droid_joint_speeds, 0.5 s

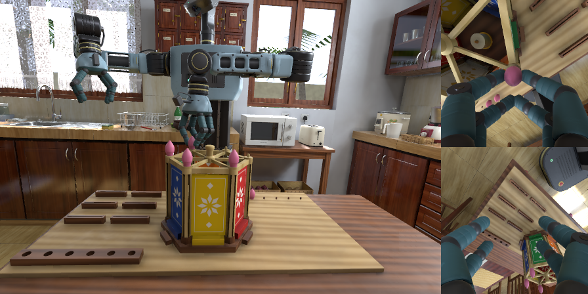R joints 84 69 -73 115 -86 91 81, 442 -258 343, 10 14 -99, -82 57 0, 60, tips 19 -38 131, 19 38 131, -19 38 131, -19 -38 131. L joints 79 33 -88 103 -102 87 -43, 451 79 230, 6 -1 -100, -41 -91 -1, 15, tips 18 14 130, 19 -17 130, -19 -4 127, -19 5 127. Torso joints 819. Base. Camera 1070 273 347, -96 -18 -20, -20 98 4

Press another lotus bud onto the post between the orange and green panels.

[0.00, 0.02, 0.00, 0.03, 0.00, 0.00, 0.01, 0.46, 0.000, 0.000, 0.000, 0.000, 0.000, 0.000, 0.000, 0.000, 0.000, 0.000, 0.000, 0.000, 0.04, 0.02, 0.04, 0.05, 0.04, 0.05, 0.02, 0.77, 0.000, 0.072, 0.035, 0.000, -0.099, 0.058, 0.000, -0.076, 0.048, 0.000, 0.077, 0.048, 0.000, 0.000, 0.000, 0.000]
